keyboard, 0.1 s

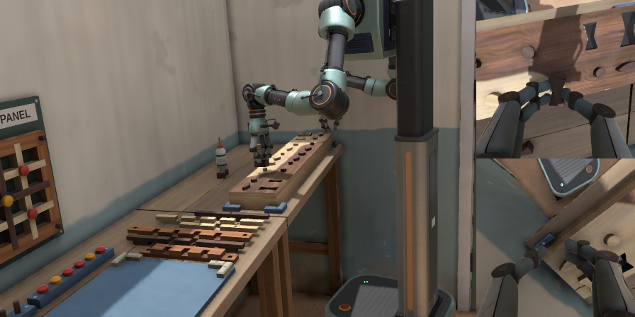R 394 437 2255, 0 100 0, -85 0 -52, 27, tips 0 -22 146, 12 21 146, -12 22 147. L 45 422 1704, 0 99 -14, -58 -11 -81, 13, tips 0 16 145, 12 -15 146, -12 -13 147. Base. Camera 534, -2 23 97, 100 9 0

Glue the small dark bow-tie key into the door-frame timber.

R> d1 L> d1 x13 B 3 1 1.4
